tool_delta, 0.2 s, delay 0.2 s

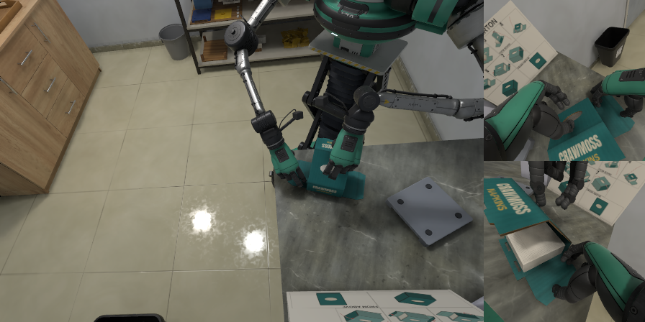R 93 816 471, 32 95 5, 25 -3 -97, 50, tips 16 17 124, 24 81 125, 7 83 124, -10 41 64, -21 39 58. L 180 708 427, -9 99 14, 33 -10 94, 29, tips 15 -25 124, 23 -69 125, 6 -69 125, -10 -40 66, -22 -39 60. Base. Camera 834, -10 83 54, 99 12 0

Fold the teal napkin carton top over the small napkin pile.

R497496511502500500505t499495501i500500500m499498501r500500500l500500500 L499504505500500500494t500495500i500504500m500505500r500500500l500500500 B500500500
